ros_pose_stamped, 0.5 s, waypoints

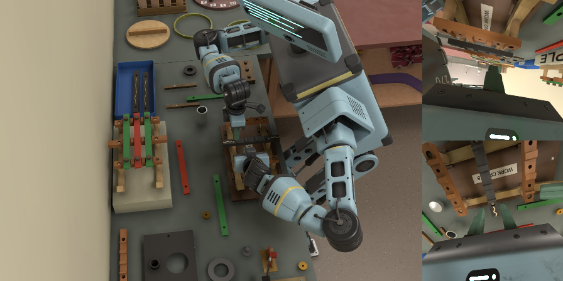R 332 62 127, 0 0 -100, 0 100 0, 34. L 308 159 136, 1 -87 -50, 100 1 0, 0. Base. Camera 523 1180 1459, -6 -63 -77, -99 11 -2
right_pose: {position: {x: 0.3315, y: 0.0618, z: 0.1268}, orientation: {x: 0.000, y: 1.000, z: 0.000, w: 0.001}}
right_gripper: {position: 0.0339}
left_pose: {position: {x: 0.3077, y: 0.1591, z: 0.1356}, orientation: {x: 0.610, y: 0.614, z: -0.351, w: 0.356}}
left_gripper: {position: 0.0000}
base: {forward: 0.0000, left: 0.0000, turn_left: 0.000}

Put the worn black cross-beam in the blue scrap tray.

right_pose: {position: {x: 0.3303, y: 0.0619, z: 0.0728}, orientation: {x: -0.004, y: 1.000, z: 0.000, w: 0.000}}
left_pose: {position: {x: 0.3066, y: 0.1594, z: 0.0771}, orientation: {x: 0.610, y: 0.616, z: -0.352, w: 0.353}}
base: {forward: 0.0000, left: 0.0001, turn_left: 0.000}
